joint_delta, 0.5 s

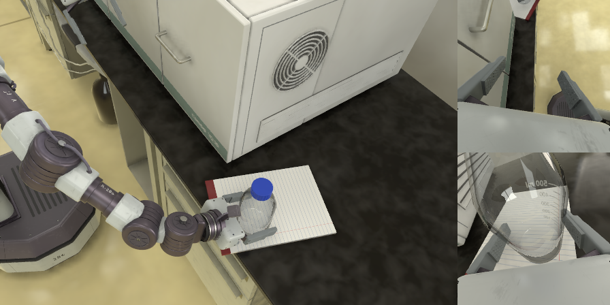R joints 25 79 -59 36 19 38 -80, 493 -811 697, 93 -11 -35, -12 -99 1, 100. L joints 122 6 -99 114 -29 1 -74, 383 -233 893, 7 -74 -67, -96 14 -26, 104. Torso joints 611. Camera 112 -1113 1562, 39 46 -80, 82 -57 8

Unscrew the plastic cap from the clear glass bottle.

R496498503498506501501452
